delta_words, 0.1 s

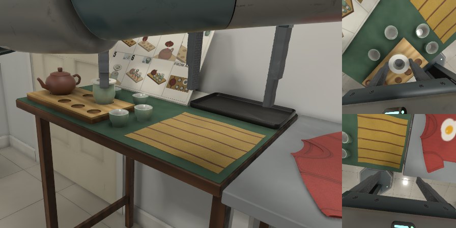R 103 111 465, 0 100 0, 81 0 -59, 128. L -184 186 806, 0 100 0, 26 0 -97, 71. Base. Camera 271, 2 32 95, 100 -6 0

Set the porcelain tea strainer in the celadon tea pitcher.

R right 0 L down 1 tipaway 0 open 17 B500500500
